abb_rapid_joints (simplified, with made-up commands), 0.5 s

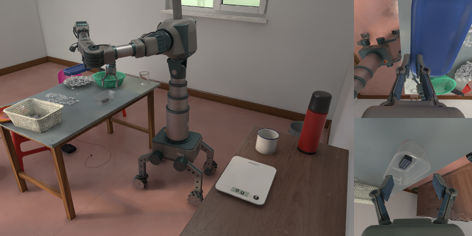R joints 73 15 -89 79 -90 61 -59, 488 77 739, -12 45 -88, -89 -44 -10, 80. L joints 87 60 -69 109 90 -104 -50, 466 308 960, 1 0 -100, 99 -14 1, 11. Torso joints 292. Base. Camera -619 1601 1480, 32 -82 -47, -93 -37 2
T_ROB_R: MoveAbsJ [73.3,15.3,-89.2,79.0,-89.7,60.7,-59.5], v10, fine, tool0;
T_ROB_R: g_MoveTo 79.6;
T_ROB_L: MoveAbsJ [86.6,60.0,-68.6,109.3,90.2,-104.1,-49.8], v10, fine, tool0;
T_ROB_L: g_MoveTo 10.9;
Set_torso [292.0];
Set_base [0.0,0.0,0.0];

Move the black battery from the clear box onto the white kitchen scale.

T_ROB_R: MoveAbsJ [80.1,1.2,-95.0,68.2,-92.6,72.3,-84.2], v150, fine, tool0;
T_ROB_L: MoveAbsJ [86.6,59.9,-68.6,109.4,90.1,-104.1,-49.6], v10, fine, tool0;
T_ROB_L: g_MoveTo 0.2;
Set_base [0.1,-0.1,0.0];
